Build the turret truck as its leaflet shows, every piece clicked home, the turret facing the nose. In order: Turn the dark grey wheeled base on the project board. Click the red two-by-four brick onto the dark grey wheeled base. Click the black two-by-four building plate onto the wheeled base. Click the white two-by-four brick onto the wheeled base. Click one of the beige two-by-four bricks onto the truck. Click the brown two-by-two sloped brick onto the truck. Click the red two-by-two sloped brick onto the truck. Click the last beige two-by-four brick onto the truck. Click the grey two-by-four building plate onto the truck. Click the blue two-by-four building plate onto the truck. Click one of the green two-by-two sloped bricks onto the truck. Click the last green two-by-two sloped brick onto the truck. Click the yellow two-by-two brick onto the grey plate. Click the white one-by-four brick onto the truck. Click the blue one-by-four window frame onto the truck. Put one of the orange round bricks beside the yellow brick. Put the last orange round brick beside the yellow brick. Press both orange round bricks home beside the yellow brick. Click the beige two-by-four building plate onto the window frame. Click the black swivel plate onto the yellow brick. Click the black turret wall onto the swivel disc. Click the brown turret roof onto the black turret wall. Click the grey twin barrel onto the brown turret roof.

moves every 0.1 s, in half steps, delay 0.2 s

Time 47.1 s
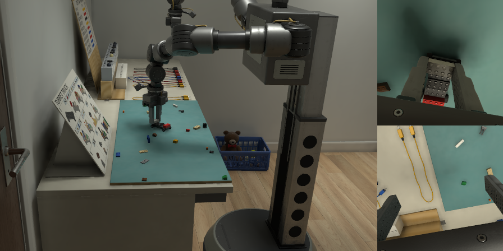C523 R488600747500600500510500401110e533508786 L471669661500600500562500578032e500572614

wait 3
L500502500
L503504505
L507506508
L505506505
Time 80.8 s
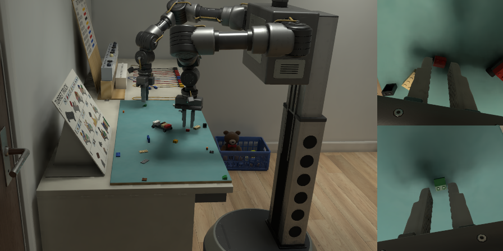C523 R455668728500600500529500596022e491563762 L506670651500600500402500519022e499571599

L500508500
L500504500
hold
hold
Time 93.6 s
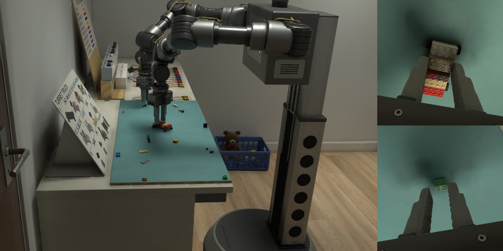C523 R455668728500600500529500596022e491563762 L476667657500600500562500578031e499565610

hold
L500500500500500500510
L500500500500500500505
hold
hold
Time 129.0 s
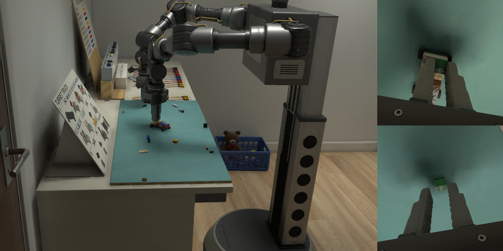C523 R455668728500600500530500595022e491563762 L472667663500600500561500579018e500572615

R500502500 L500496500
R500508500 L500484498
R502516498 L501472494
R502520498 L507466477500498500500
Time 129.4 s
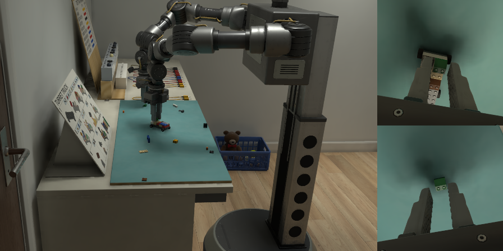C523 R455668728500600500530500595022e491563762 L472667663500600500561500579022e500572615

R502518498 L516466456
R500514498 L526476430500496500500
R500510498 L534492409500492500500
L537500397500490498500
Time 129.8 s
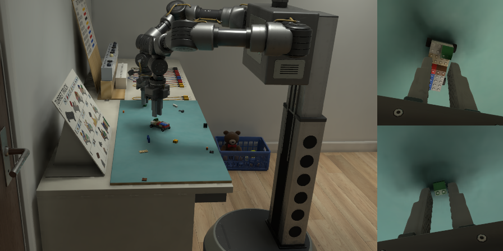C523 R455672728500600500530500595022e491565762 L474660658500600500561500580022e499567608

R500500500500500500478 L540500394500490498500e510490390
L540500392500490500500
L540500392500488500500
L540500394500488498500
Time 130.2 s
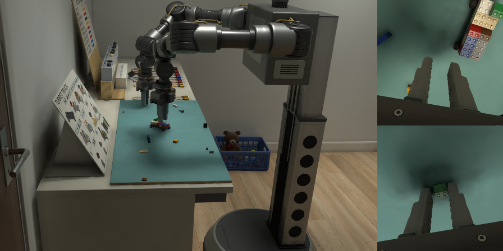C523 R455673728500600500530500595022e491566761 L481660638500600500555500583022e499566585

L540500392498490498500
L537500397498492498500
L535502407500492500500
L528508426500494500500
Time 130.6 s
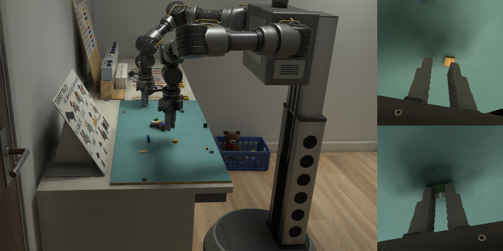C523 R455673728500600500530500595015e491566761 L488659618499600500549500587022e505565562

L523516444500496500500
L514520464
L506518481498498498500
hold
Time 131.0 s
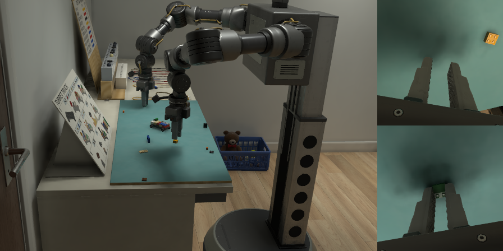C523 R455673728500600500530500595015e491566761 L495661598499600500544500590022e514566547

L500502500
hold
hold
R502488492
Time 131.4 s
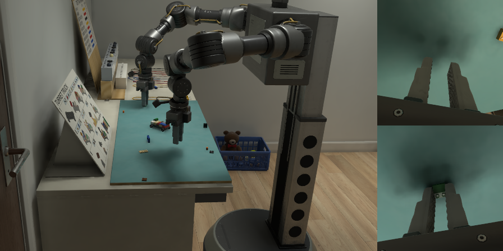C523 R455673728500600500530500595015e491566761 L496663596500600500544500590022e515567545

R504474482500502500500
R509452461500504500500
R515438440500506500500
R518442416500510500500
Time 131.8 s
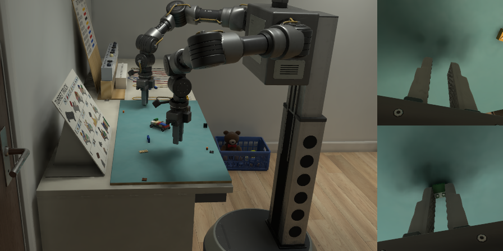C523 R455670726500600500531500595015e491565761 L496663596500600500544500590022e515567545

R521458402500514500500 L500500498
R523476396500516498500e481486426
R523492394500518498500e482496422
R523500394500520500500
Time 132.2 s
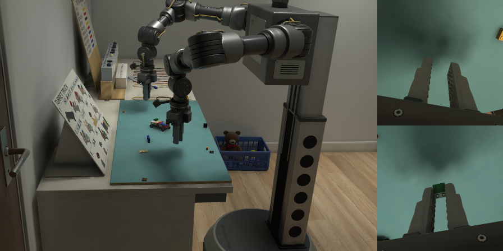C523 R459659710500600500537500593015e489559754 L496663596500600500544500590022e515567545

R523500394500520500500
R523498396500518500500
R522500398500516500500
R521502402500512500500
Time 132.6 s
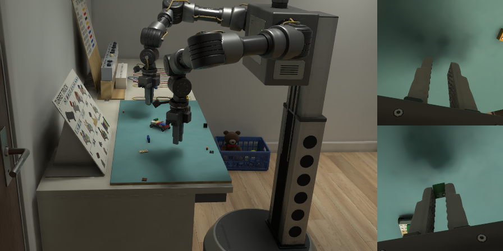C523 R463658688500600500550500586015e485560737 L496663596500600500544500590022e515567545

R519506414500510500500
R515516432498508502500
R511528451498506502500
R506526471500504500500
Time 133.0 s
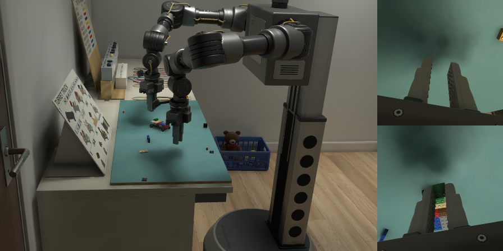C523 R467658667500600500559499581015e485563719 L496663596500600500544500590022e515567545

R503518484
hold
hold
hold
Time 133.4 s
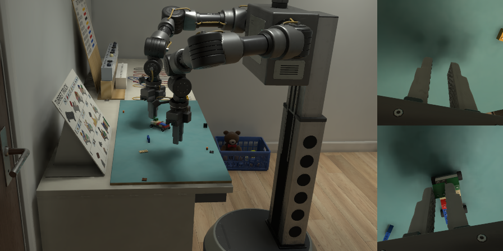C523 R469663660500600500561500579015e486567711 L496663596500600500544500590022e515567545

hold
R500500500
R500502500500502500500
R502502502
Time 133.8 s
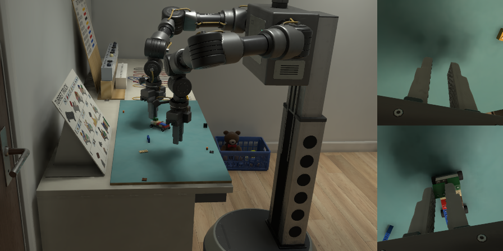C523 R469664659500600500561500579015e486567711 L496663596500600500544500590022e515567545

R503504505
R503508503
R502508502
hold
